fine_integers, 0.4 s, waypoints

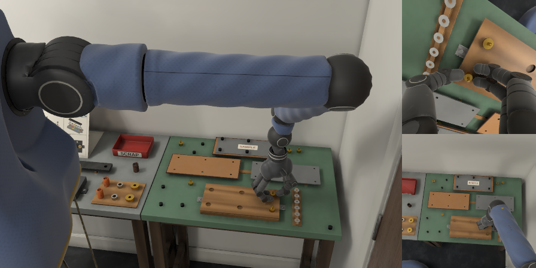R 427 -738 843, 1 0 -100, -28 96 0, 17, tips 0 -21 158, 15 18 160, -15 20 160. Base. Camera -705 -554 1909, 82 5 -57, 4 -100 -3
42687,-73841,84318,-4472,31033,59,1714,0,-2080,15805,1517,1818,15952,-1517,1950,15996,0,0,0

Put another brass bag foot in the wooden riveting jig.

42731,-73834,86853,-4472,31033,57,1942,0,-2181,15807,1517,2010,15951,-1517,1964,15988,0,-1,0
